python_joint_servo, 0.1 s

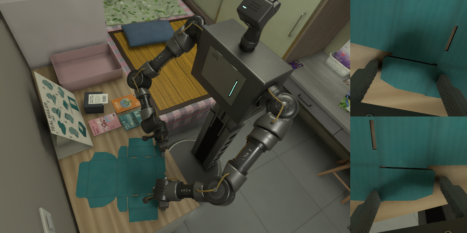R joints 48 12 -95 87 -68 -37 171, 348 -54 16, -4 7 -100, -22 -97 -6, 84. L joints 60 19 -101 63 -62 -13 106, 493 203 15, -8 -1 -100, -46 -89 4, 84. Torso joints 927. Base. Camera 750 399 1227, -41 -40 -82, -82 56 14
right.servo_j([0.837, 0.202, -1.664, 1.514, -1.183, -0.638, 2.984])
right.gripper.move(0.084)
left.servo_j([1.041, 0.331, -1.757, 1.106, -1.077, -0.229, 1.850])
left.gripper.move(0.084)
torso.move(0.927)
base.move(0.000, 0.000, 0.000)

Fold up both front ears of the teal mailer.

right.servo_j([0.838, 0.194, -1.659, 1.496, -1.172, -0.631, 2.968])
left.servo_j([1.036, 0.323, -1.754, 1.102, -1.075, -0.225, 1.849])
